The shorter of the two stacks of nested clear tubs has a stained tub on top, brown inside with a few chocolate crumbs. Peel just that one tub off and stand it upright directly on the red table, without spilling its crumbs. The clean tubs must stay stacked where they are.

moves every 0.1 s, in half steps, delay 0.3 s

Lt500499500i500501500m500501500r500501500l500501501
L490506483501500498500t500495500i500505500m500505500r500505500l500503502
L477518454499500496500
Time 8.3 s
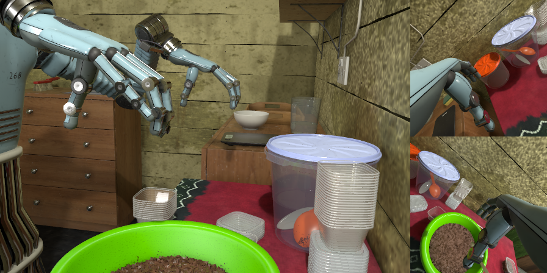C512 R469521373500600500598500481108t516523626i525655627m507655627r489656622l472656603e375506341 L501527492500600500402500519108t516477626i525345627m506345627r489344622l472344603e437527554

L467528431498502493500t500495500i500505500m500505500r500505500l500503502
L461532417498502493500t500499500i500501500m500501500r500504500l500502501
L459534410498502493500t500495501i500504501m500502500
L457534407498502491500t500499500i500501500m500501500
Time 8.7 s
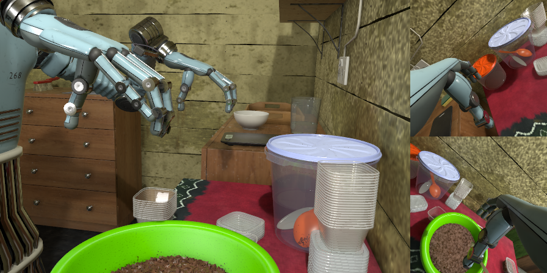C512 R469521373500600500598500481108t516523626i525655627m507655627r489656622l472656603e375506341 L498530485502600500402502519107t516473626i525350627m506349627r489349622l472347605e438529551

L457536409498502491500t500495501i500504501m500502501
L456536411498504493500t500500499i500500499m500502500
L458536412498504493500m500501500
L459536410498502493500e501522430
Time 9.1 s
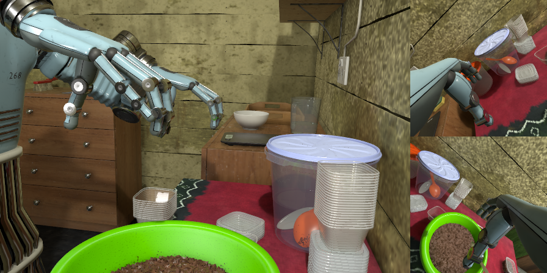C512 R469521373500600500598500481108t516523626i525655627m507655627r489656622l472656603e375506341 L489538465509600498403509520101t516469627i525353628m506351627r489352622l472349606e440536539

L457536409498502493500t500501500e499520429
L456534411498502493500e493520428
L460532418498502493500
L468528429498502493500
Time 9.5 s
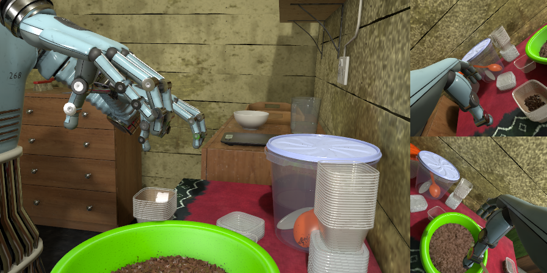C512 R469521373500600500598500481108t516523626i525655627m507655627r489656622l472656603e375506341 L479547442516599497404516522100t516469626i525353627m506353627r489352622l472349606e441543519

L477518454
L490506483
L499502498500502500500
hold
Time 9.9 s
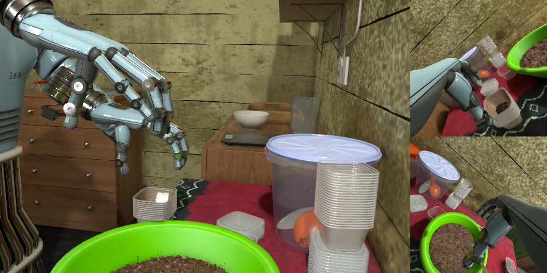C512 R469521373500600500598500481108t516523626i525655627m507655627r489656622l472656603e375506341 L472553427520598496405521522100t516469626i525353627m506353627r489352622l472349606e438546508

L499500502
L505510504
L516528502
L518542503
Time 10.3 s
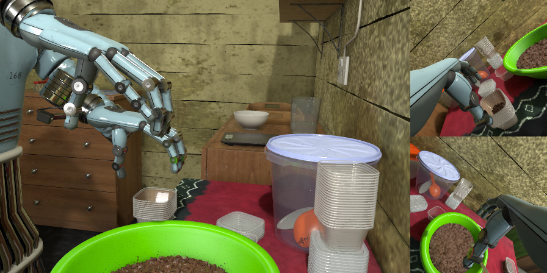C512 R469521373500600500598500481108t516523626i525655627m507655627r489656622l472656603e375506341 L472554426520598496405521523100t516469626i525353627m506353627r489352622l472349606e438547506

L514552502e490510522
L508548502e491510518
L504536501e490510512
L500522500e492506506
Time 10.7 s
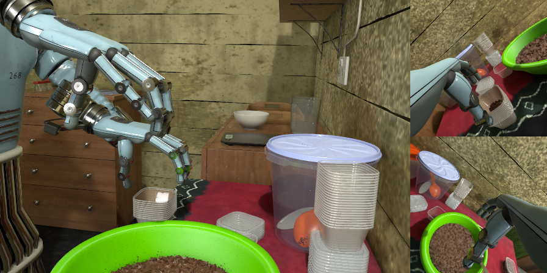C512 R469521373500600500598500481108t516523626i525655627m507655627r489656622l472656603e375506341 L475561426520598496405521523100t516469626i525353627m506353627r489352622l472349606e436548508

Le497502503
hold
hold
hold
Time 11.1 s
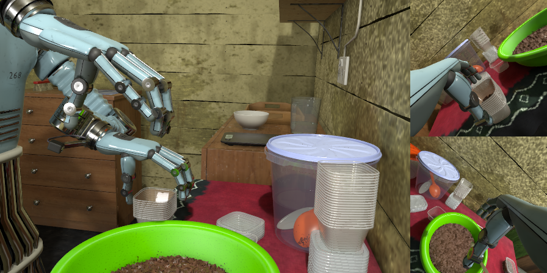C512 R469521373500600500598500481108t516523626i525655627m507655627r489656622l472656603e375506341 L475568426520598496405521523100t516469626i525353627m506353627r489352622l472349606e434550511

hold
Lt500499502i500508500m500507500r500507500l500507500
L499500502t500493503i500513501m500512500r500512500l500512500
Lt500488501i500513501m500512500r500512500l500511499
Lt500489499i500505500m500505500r500505500l500508499
Lt500493499i500504500m500505500r500505500
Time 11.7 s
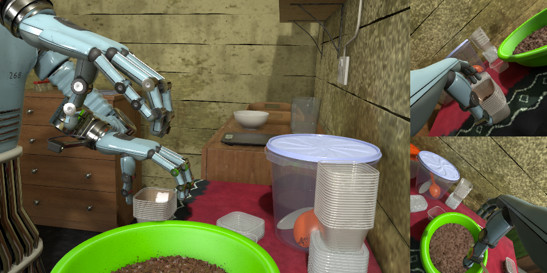C512 R469521373500600500598500481108t516523626i525655627m507655627r489656622l472656603e375506341 L475568426520598495405521523093t516468628i525360627m506359627r489358622l473357607e434550511

Lm500504500
Lt500503500i500502500m500501500r500506500l500503500
Lt500505501
Li500503500
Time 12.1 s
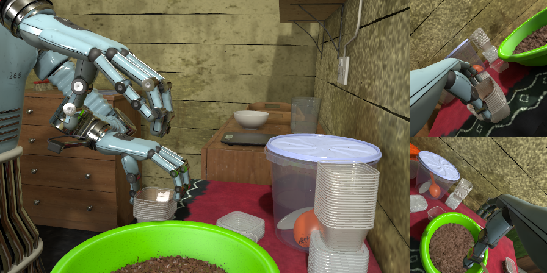C512 R469521373500600500598500481108t516523626i525655627m507655627r489656622l472656603e375506341 L475568426520598495405521523081t516461628i525364627m506364627r489366622l473365606e434550511

Lt500502500m500501500l500501500
Lm500501500
Lt500499499i500501500
hold
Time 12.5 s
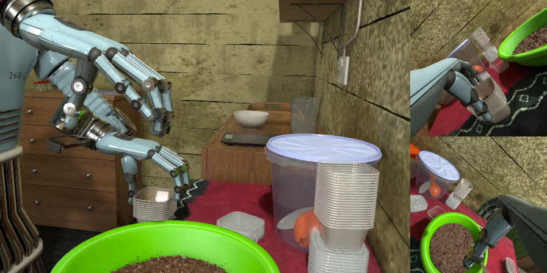C512 R469521373500600500598500481108t516523626i525655627m507655627r489656622l472656603e375506341 L475568426520598495405521523084t516466629i525366627m506365627r489370622l473368606e434550511

Lt500499499m500501500r500501500
hold
hold
hold
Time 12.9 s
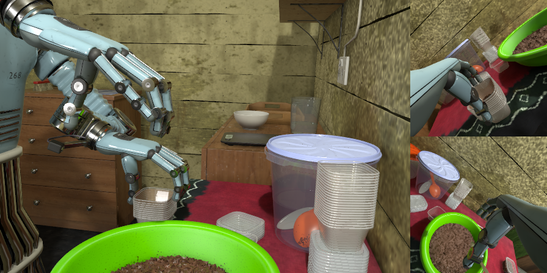C512 R469521373500600500598500481108t516523626i525655627m507655627r489656622l472656603e375506341 L475568426520598495405521523084t516466627i525366627m506366627r489370622l473368606e434550511

hold
hold
hold
hold
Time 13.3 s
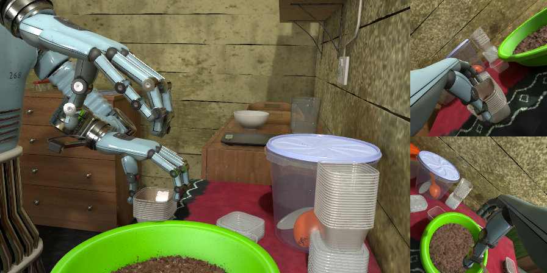C512 R469521373500600500598500481108t516523626i525655627m507655627r489656622l472656603e375506341 L475568426520598495405521523084t516466627i525366627m506366627r489371622l473368606e434550511

L500496500
L500492500
L500488500
L499486502
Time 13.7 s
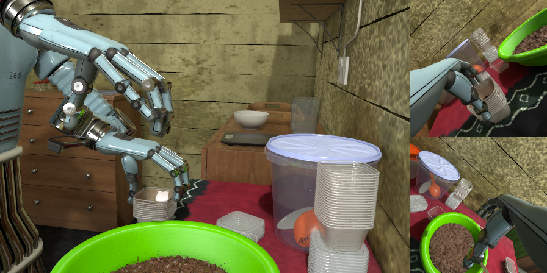C512 R469521373500600500598500481108t516523626i525655627m507655627r489656622l472656603e375506341 L475568426520598496405521523084t516466627i525366627m506366627r489371622l473368606e434550511

L498484501
L500484500
L500490500
hold
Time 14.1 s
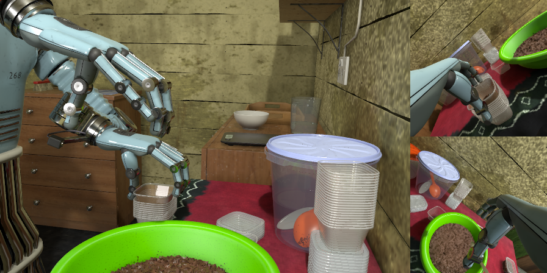C512 R469521373500600500598500481108t516523626i525655627m507655627r489656622l472656603e375506341 L475565427520598495405521523084t516466627i525366627m506366627r489371622l473368606e435550511

hold
hold
hold
L500480500
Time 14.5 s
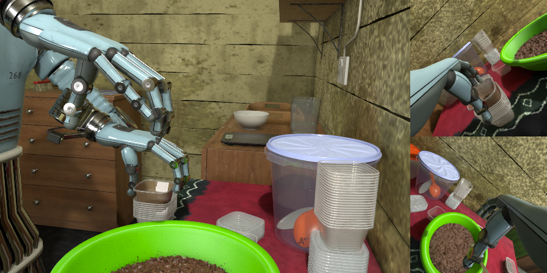C512 R469521373500600500598500481108t516523626i525655627m507655627r489656622l472656603e375506341 L475563426520598495405521523084t516466627i525366627m506366627r489371622l473368606e436549510

L501458502
L511448511e523478500
L527450524
R499498502 L546468538
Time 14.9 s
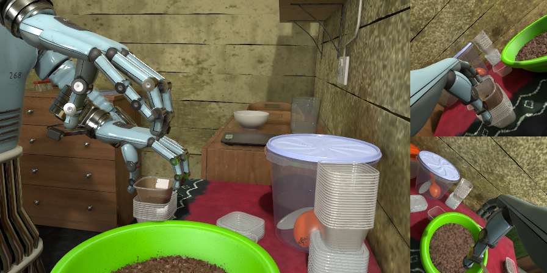C512 R469521373500600500598500481108t516523626i525655627m507655627r489656622l472656603e375506341 L476559427520598495405521523084t516466627i525366627m506366627r489371622l473368606e437548509

L557488549
L560498554
L560500554e504484561
L562500553e504480559
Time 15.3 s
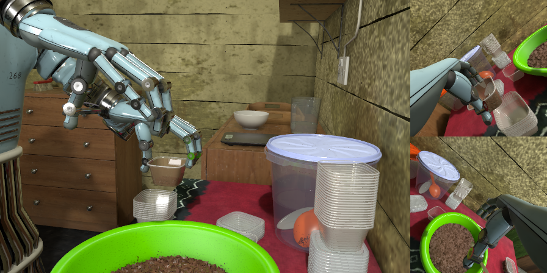C512 R469521373500600500598500481108t516523626i525655627m507655627r489656622l472656603e375506341 L485552434520598496405520523084t516466627i525366627m506366627r489371622l473368606e441544516

L560504552
L548526542
L533552530
L517568515
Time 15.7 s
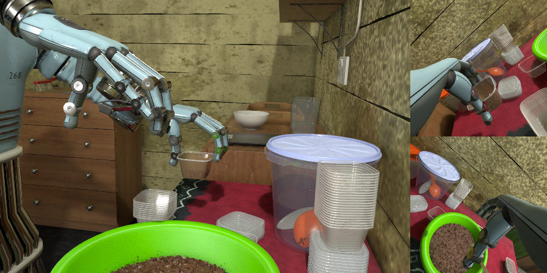C512 R469521373500600500598500481108t516523626i525655627m507655627r489656622l472656603e375506341 L497552445520598496405520523084t516466627i525366627m506366627r489371622l473368606e441541526

L503576505
L498570499e476524506
L498558499e482516503
L498542499
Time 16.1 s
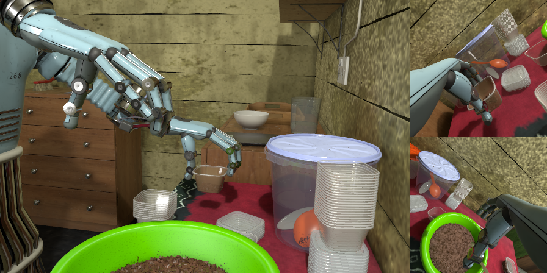C512 R469521373500600500598500481108t516523626i525655627m507655627r489656622l472656603e375506341 L503566450520598496405520523084t516466627i525366627m506366627r489371622l473368606e436544533

L498528499
L500512500
hold
hold
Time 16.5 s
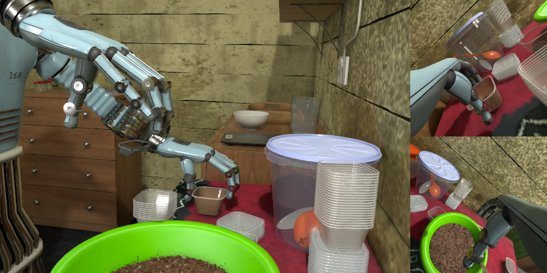C512 R469521373500600500598500481108t516523626i525655627m507655627r489656622l472656603e375506341 L503576450520598496405521523084t516466627i525366627m506366627r489371622l473368606e433547533

hold
hold
hold
Lt500499500i500501500
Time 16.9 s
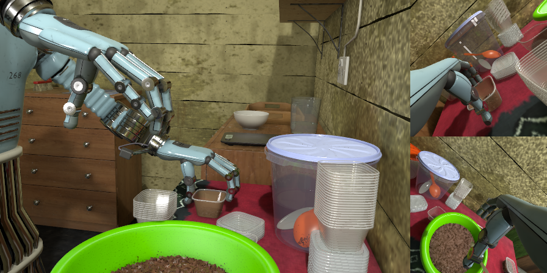C512 R469521373500600500598500481108t516523626i525655627m507655627r489656622l472656603e375506341 L503577450520598495405521523084t516466627i525366627m506366627r489371622l473368606e433548533

Lt500501502i500499500m500499500r500499500l500499500
Lt500503501i500496500m500496500r500496500l500496500
Lt500506499i500493500m500493500r500493500l500493500
Lt500508498i500488500m500488500r500483500l500481498
Lt500501498r500485500l500486500
hold
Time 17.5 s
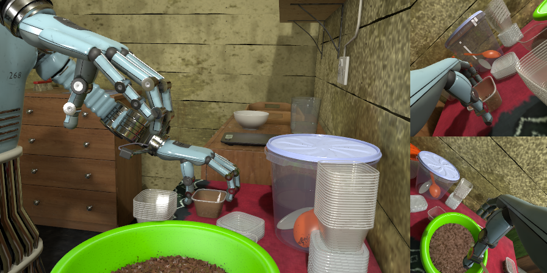C512 R469521373500600500598500481108t516523626i525655627m507655627r489656622l472656603e375506341 L503577450520598495405521523085t516467629i525365627m506365627r489370622l473366606e433548533

hold
hold
L498494499
L498472499
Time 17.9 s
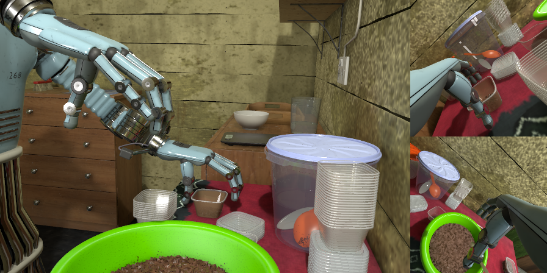C512 R469521373500600500598500481108t516523626i525655627m507655627r489656622l472656603e375506341 L503577450520598495405521523102t516471626i525353627m506353627r489353623l472349606e433548533

L499446502
L496420501e526472503
L487404503e531466502
L464406509e524472504
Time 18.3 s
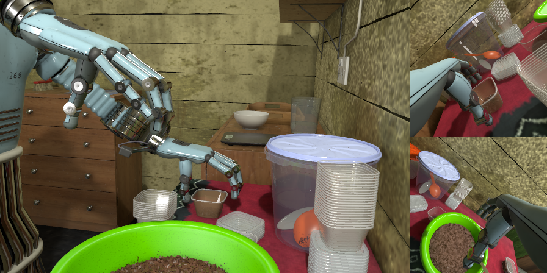C512 R469521373500600500598500481108t516523626i525655627m507655627r489656622l472656603e375506341 L503574450520598496405521523099t516469627i525353627m506353627r489352622l472350606e433547533

L442418513e515480506
L438434514e509486505
L449452513e508490500
L471474508
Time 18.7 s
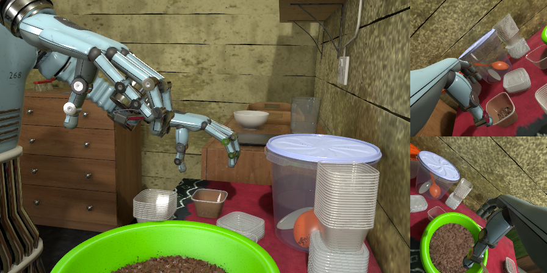C512 R469521373500600500598500481108t516523626i525655627m507655627r489656622l472656603e375506341 L499555451520598495405521523100t516470626i525353627m506353627r489352622l472350606e439541534

hold
hold
hold
L498500499
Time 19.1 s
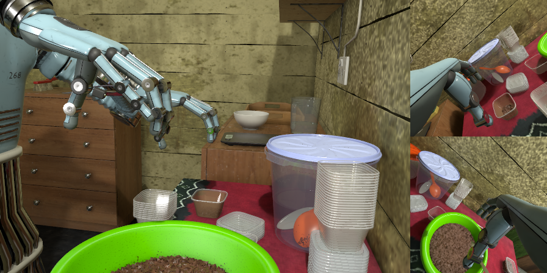C512 R469521373500600500598500481108t516523626i525655627m507655627r489656622l472656603e375506341 L489544454521598495405521523100t516470626i525353627m506353627r489352622l472350606e440539535

hold
hold
hold
hold
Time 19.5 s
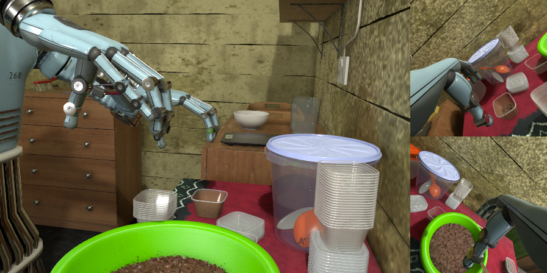C512 R469521373500600500598500481108t516523626i525655627m507655627r489656622l472656603e375506341 L489544454520598495405521523100t516470626i525353627m506353627r489352622l472350606e440539534

hold
hold
hold
hold
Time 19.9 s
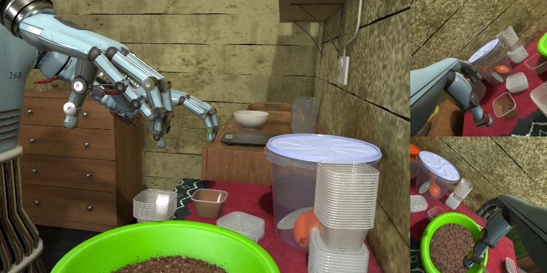C512 R469521373500600500598500481108t516523626i525655627m507655627r489656622l472656603e375506341 L489544454520598495405521523100t516470626i525353627m506353627r489352622l472350606e440539534

done
